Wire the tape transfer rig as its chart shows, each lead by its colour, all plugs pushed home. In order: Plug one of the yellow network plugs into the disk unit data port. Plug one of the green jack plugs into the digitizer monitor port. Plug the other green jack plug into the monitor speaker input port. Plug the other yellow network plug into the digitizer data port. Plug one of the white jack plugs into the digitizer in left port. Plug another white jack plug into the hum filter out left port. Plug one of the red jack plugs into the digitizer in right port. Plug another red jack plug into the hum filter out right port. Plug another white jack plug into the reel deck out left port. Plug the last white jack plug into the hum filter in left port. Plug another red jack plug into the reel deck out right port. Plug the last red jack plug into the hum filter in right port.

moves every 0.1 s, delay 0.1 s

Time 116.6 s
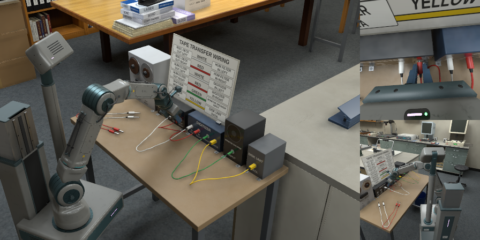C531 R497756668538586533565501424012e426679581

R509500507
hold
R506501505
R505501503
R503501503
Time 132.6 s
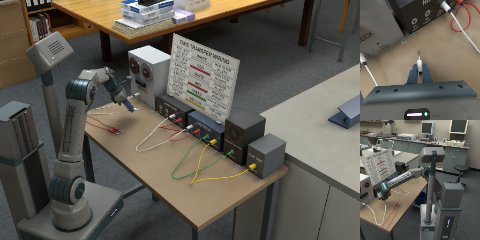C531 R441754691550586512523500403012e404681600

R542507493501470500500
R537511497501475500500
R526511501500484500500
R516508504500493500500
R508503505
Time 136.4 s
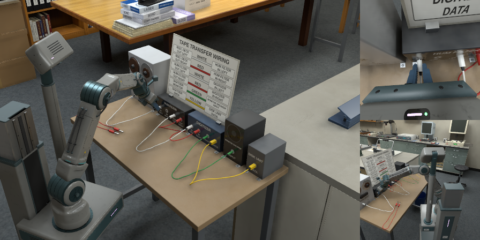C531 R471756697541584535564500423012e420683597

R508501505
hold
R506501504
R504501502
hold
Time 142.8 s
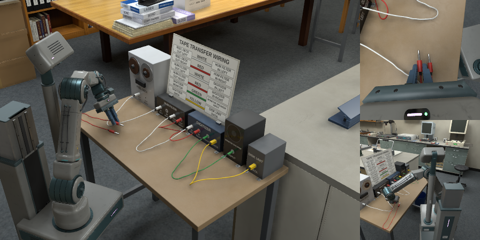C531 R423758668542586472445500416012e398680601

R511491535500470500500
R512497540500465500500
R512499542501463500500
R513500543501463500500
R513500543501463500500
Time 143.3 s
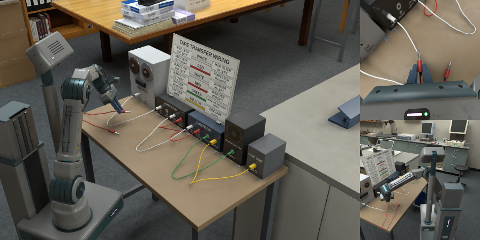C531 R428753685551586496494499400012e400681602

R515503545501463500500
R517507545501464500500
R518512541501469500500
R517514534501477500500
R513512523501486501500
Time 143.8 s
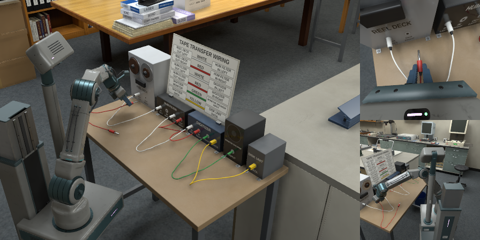C531 R436755707543586527554499416012e408685606

R509508514
R507503507501498500500
R506501505
hold
R502500501
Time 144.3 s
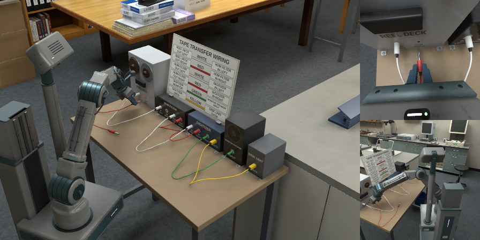C531 R441759715539586533564500423012e413689610

hold
hold
hold
R500499500
R501498501
R502496501
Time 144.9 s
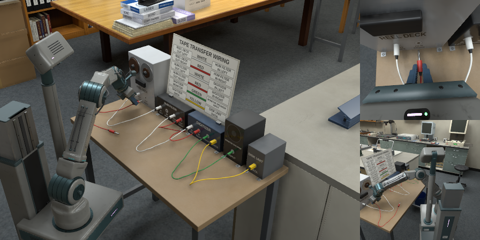C531 R441759715539586533564500423012e413690611

R502496501
R503496501501500499500
R503497502
R503497502
R503498502
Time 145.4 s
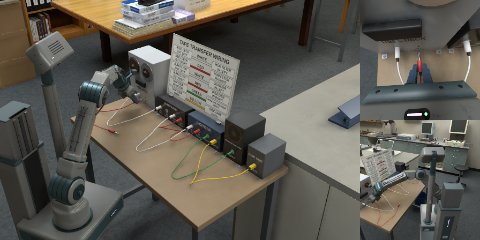C531 R443757716540585534564500423012e413690611

R504499502
R504499503
R505500503
R505500503
R505499503
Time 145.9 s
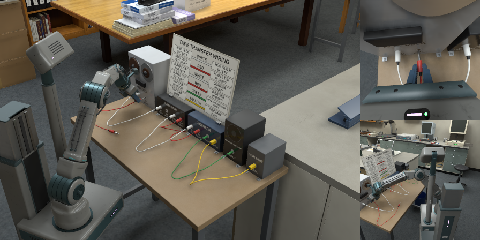C531 R444756718540585533564500423012e414691612

R504499504
R505499504
R505499504501500499500
R504500503
R505500504
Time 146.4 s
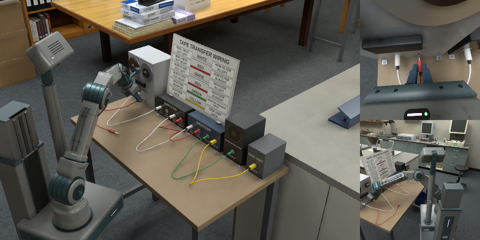C531 R447756720540585533564500423012e415693614

R506499505501500499500
R506499505
R505499504501500499500
R507499505
R508499506
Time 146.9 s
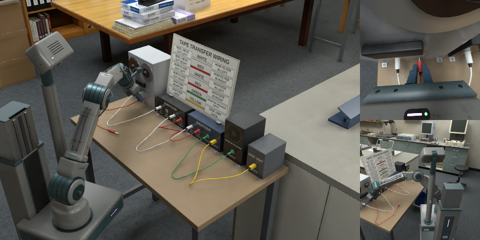C531 R448756721540585533564500423012e416694615

R509499507
R509499507
R508499506
R508499506
hold
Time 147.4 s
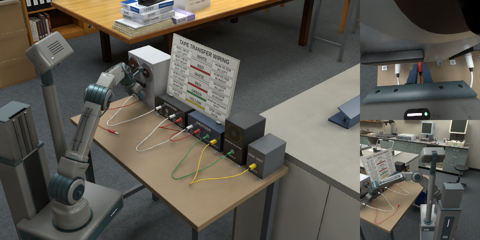C531 R450756723540585533564500423012e417696617

hold
R505500504
R504500502
hold
R503500502
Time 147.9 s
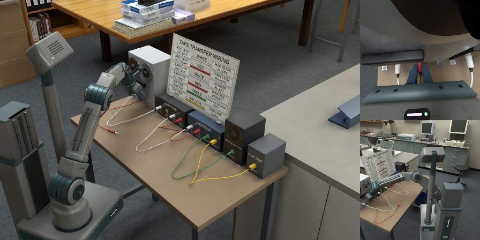C531 R450756723540585533564500423012e417696617

hold
hold
R500500500500500500500
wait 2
R501500500
R501500500500500500515
hold
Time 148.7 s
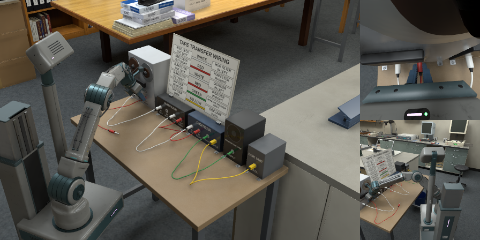C531 R450756723540585533564500423012e417696616

hold
hold
R499499499
R498495498501500499500
R494489493
R484480483501503499500
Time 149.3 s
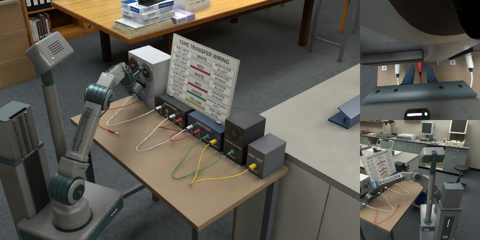C531 R450756723540585534564500423027e417696616

R474476471500508500503
R468478458500517500500
R468487449500526501500
R471496445500532501500
R474503445499536501500
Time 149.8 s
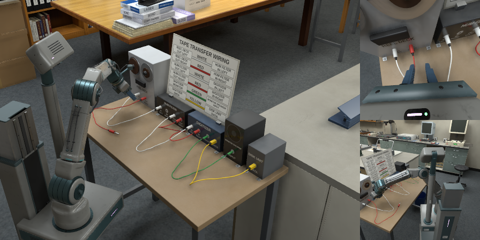C531 R438747706547585525546501411027e407684605

R475507445499537501500
R475507445499537501500
R476508444500537501500
R476511447500536502500
R478518453499533502500
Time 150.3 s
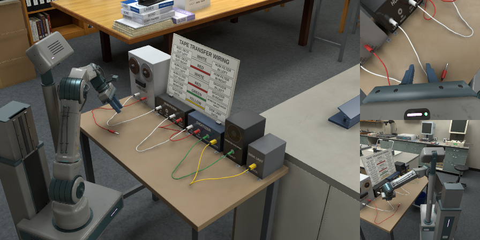C531 R426749678551586494484502401030e397678596

R483524462499526501500
R490527477499516500500
R495523488500508500500
R498516496
R499508499500501501500
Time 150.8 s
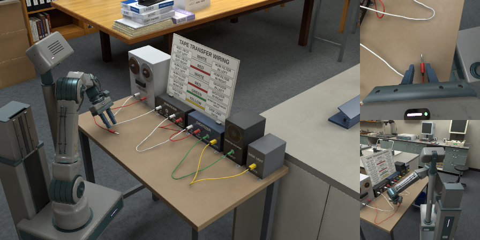C531 R419761661544586475448502415030e396677595

hold
hold
hold
R500501500
R499504499
R498508499499500500500
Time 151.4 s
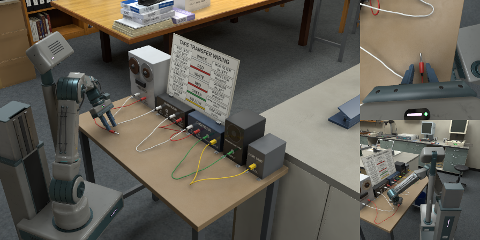C531 R418763661543587475447502415030e396677596

R497510498499500501500
R498510499
R499507499
R499505500
R500503500499501500469
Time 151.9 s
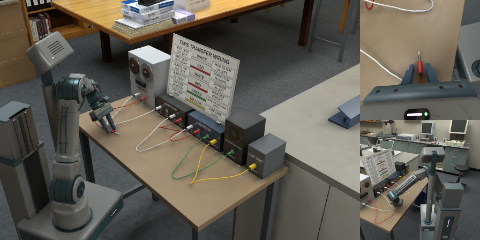C531 R417767661543587474447500415030e396678597

hold
hold
hold
hold
R499499498
R499494498
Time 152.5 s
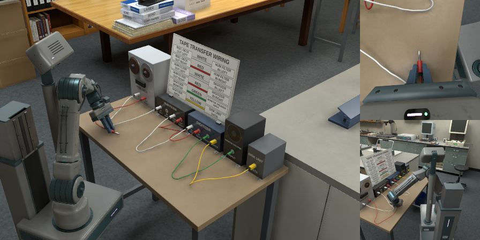C531 R417767661543586473446500416012e396678598

R500482499500499500500
R502471501
R508467503500494500500
R516471505500488500500
R528480508500479500500
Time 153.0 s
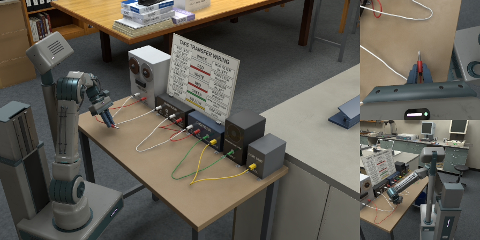C531 R418758661543586474449500414012e396677594

R538490512500471500500
R545496514500466500500
R546498515501464500500
R547499515501463500500
R548500515501463500500
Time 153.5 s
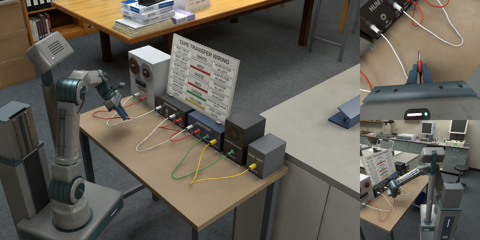C531 R437752667550587498497499400012e399673586

R550503517500464500500
R550507519501466500500
R545512519501471500500
R537513516501478500500
R525511512501487500500
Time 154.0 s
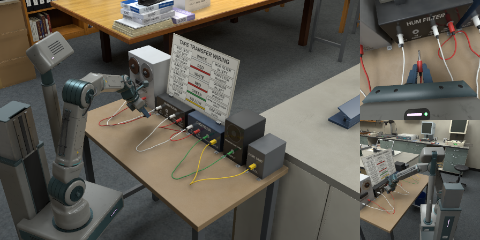C531 R462754677542587527555500416012e409674583

R515507509
R508502506
R505501505500500500500
R503500503
R502500501
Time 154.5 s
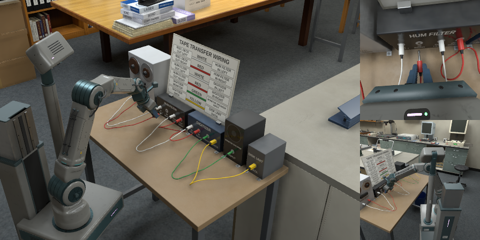C531 R470758681538587532564500423012e415677587

hold
hold
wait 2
R501499500500500499500
R503498501501500499500
R504497502501500499500
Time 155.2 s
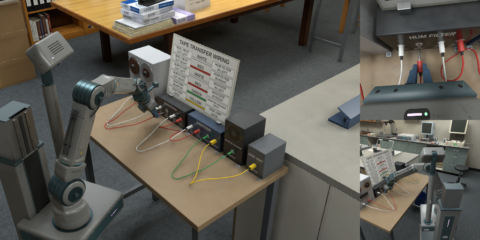C531 R471758682538587532564500423012e415677587

R505497502501500499500
R504498502501500499500
R504499502
R504499503
R505500504
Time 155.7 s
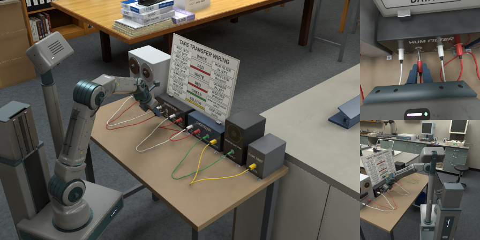C531 R473757683540585534564500423012e416678587

R504500504
R504500503
R504499503
R505500503501500499500
R505500504
